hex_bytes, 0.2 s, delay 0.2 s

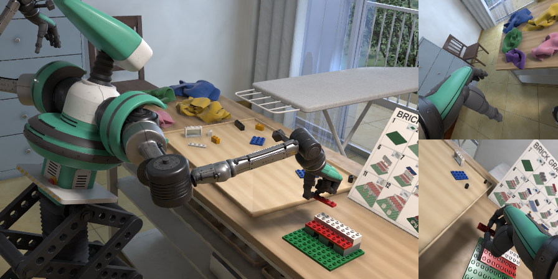R 313 643 1160, -3 100 6, 78 -1 63, 4, tips 18 33 107, 19 59 108, 7 45 63, -10 42 56, -22 42 51. L -570 430 1816, -2 100 -1, -35 -2 -94, 96, tips 15 12 123, 21 -106 124, 4 -106 125, -13 -107 122, -28 -104 102. Base. Camera 719, 2 39 92, 100 -5 0

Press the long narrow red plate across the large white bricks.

6EF7D18547FC809812FFF800800800800800800800800800800800800800800800800800800800800800000800800800800800800800800800800800800800800800800800800
